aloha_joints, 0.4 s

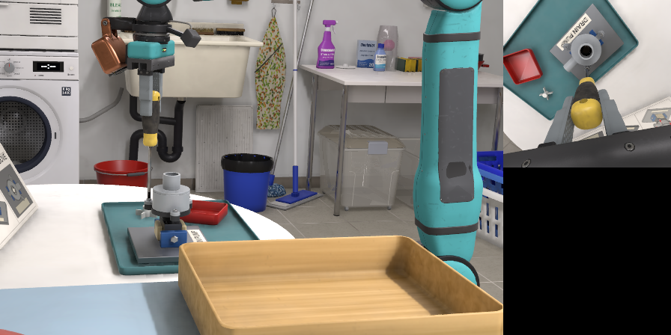R joints 7 -2 100 0 82 24, 633 -74 977, 0 0 -100, 53 85 0, 31. Camera 874 1430 1217, -27 -94 -22, -96 27 5
[0.130, -0.033, 1.746, 0.003, 1.425, 0.423, 0.28]

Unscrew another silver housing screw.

[0.129, -0.029, 1.748, 0.001, 1.423, -0.613, 0.21]
